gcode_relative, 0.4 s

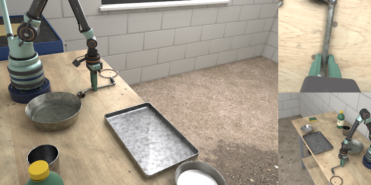R 275 -89 13, 1 0 -100, 4 -100 0, 13. Camera -48 -1026 619, 45 72 -54, 87 -49 7

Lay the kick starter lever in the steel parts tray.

G91 G1 X3.9 Y-37.5 Z51.7 A0.0 B0.0 C2.1 S0.0
